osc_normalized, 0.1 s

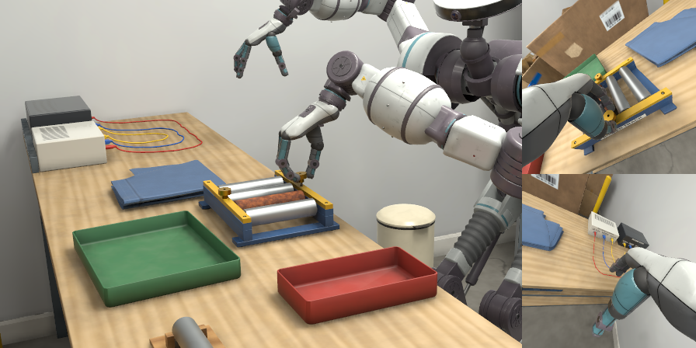R 361 -651 236, 0 0 -100, 71 -70 0, 119, tips 21 -14 152, 30 130 154, 6 130 155. L 714 -80 98, 0 1 -100, -95 32 1, 20, tips 22 -39 153, 33 -80 154, 8 -79 153. Base. Camera 1785 1115 575, -60 -75 -29, -77 63 -4

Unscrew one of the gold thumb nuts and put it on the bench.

[0.000, 0.000, 0.000, 0.000, 0.000, 0.000, -1.00, 0.000, 0.000, 0.000, 0.000, 0.000, 0.000, 0.000, 0.000, 0.000, 0.000, 0.000, 0.000, 0.000, 0.000, 0.000, 0.91, 0.000, 0.000, 0.000, 0.000, 0.000, 0.000, 0.000, 0.000, 0.000, 0.000, 0.000, 0.000]
